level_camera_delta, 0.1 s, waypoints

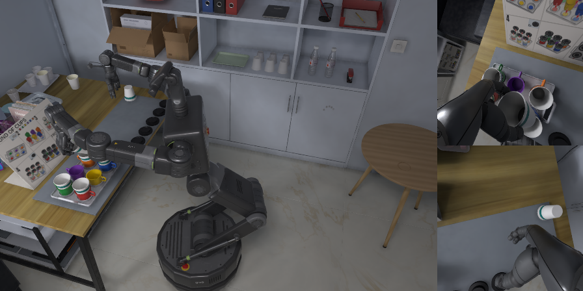R -640 1143 1753, 24 75 -62, -29 66 69, 78, tips 15 0 125, 24 93 126, 6 93 126, -10 41 66, -22 39 60. L -712 1123 1283, 46 79 40, 61 -61 51, 67, tips 15 -6 124, 24 -88 126, 6 -88 125, -10 -40 66, -22 -39 60. Base. Camera 2094, -1 66 75, 100 1 0

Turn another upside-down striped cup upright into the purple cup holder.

R508506577524483511501t500500500i500500500m500500500r500500499l500500499 L488504492483522524499t500500500i500501499m500501500r500500501l500500500 B500500500
